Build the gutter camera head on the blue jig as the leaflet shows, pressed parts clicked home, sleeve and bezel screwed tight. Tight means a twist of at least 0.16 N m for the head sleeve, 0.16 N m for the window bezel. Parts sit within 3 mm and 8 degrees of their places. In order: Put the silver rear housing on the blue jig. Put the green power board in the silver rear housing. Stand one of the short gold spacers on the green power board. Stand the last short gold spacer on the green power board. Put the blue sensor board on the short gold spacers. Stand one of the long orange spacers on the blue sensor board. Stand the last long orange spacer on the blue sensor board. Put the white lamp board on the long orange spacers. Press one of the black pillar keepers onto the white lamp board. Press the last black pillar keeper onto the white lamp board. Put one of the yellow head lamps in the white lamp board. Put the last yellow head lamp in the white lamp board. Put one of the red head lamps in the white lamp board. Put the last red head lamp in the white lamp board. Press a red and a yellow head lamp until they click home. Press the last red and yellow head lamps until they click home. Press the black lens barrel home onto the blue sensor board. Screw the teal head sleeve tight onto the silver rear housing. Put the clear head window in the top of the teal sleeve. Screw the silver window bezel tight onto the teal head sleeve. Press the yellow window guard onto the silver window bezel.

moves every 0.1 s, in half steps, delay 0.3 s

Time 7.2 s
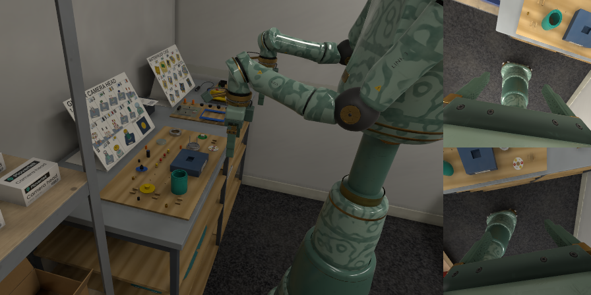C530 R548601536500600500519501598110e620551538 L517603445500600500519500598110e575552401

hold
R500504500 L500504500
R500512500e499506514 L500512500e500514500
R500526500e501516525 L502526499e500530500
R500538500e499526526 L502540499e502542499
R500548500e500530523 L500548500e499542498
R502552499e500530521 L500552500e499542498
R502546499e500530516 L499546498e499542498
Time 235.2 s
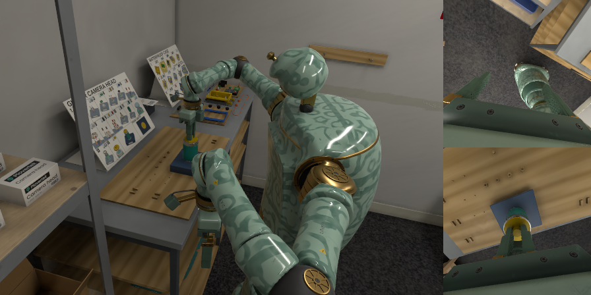C530 R482641519500600500536500593017e526583577 L503638382500600500499500600110e536593319

hold
R503512501
R502502499499500498510
R502500499
hold
R502500499
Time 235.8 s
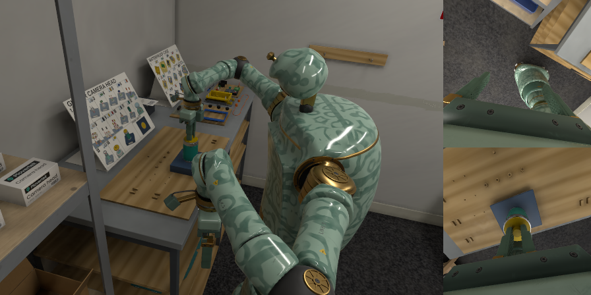C530 R482641519500600500536500593017e526583577 L503638382500600500499500600110e536593319

hold
hold
R500498500
R500490500
R501476502
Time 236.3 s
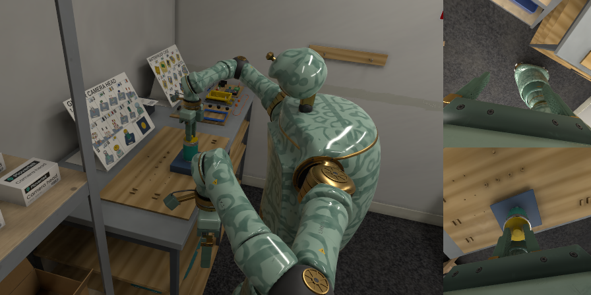C530 R482641519500600500536500593027e527583577 L503638382500600500499500600110e536593319

R505454504
R511440512500500500514
R530440531
R548450551500500500520
R558460561
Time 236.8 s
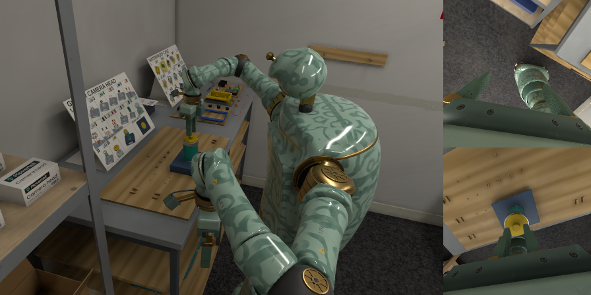C530 R482634520500600500536500593027e527581577 L502638382500600500499500600110e536593319

R560466564502500499511
R558470561
R553474555501500497505
R537482541
R522488526e526508506
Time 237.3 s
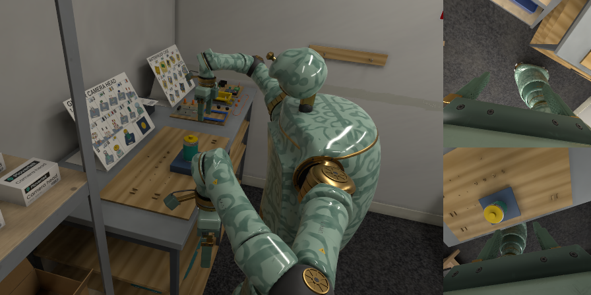C530 R495622534499600500536500593066e543583584 L503638382500600500499500600110e536593319

R513494515e523494503
R508496507e515492503
hold
hold
hold
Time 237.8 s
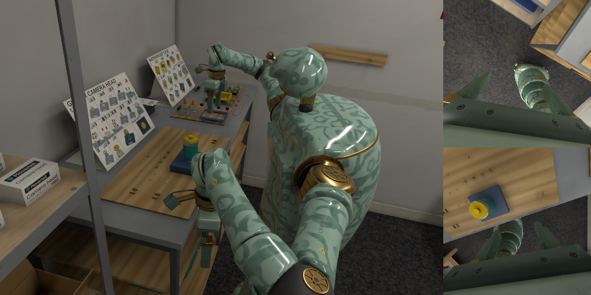C530 R503618542500600500536500593071e554587588 L502638382500600500499500600110e536593319

hold
hold
hold
hold
hold
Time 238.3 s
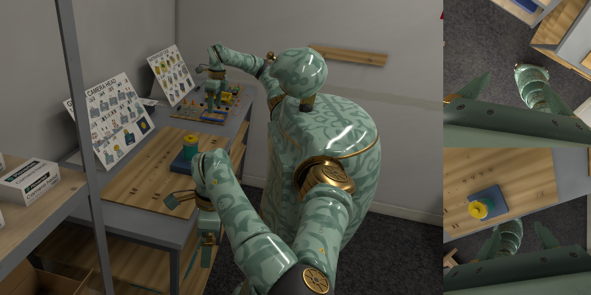C530 R503618542500600500536500593071e554587588 L503638382500600500499500600110e536593319

hold
hold
hold
hold
hold
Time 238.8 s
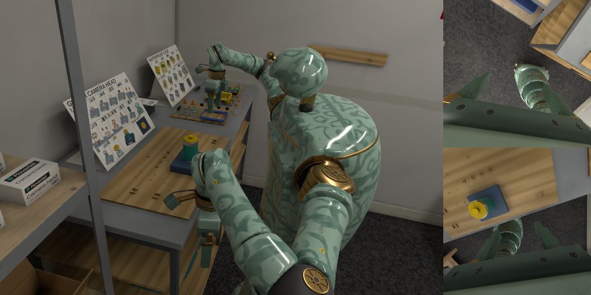C530 R503618542500600500536500593071e554587588 L503638382500600500499500600110e536593319

done
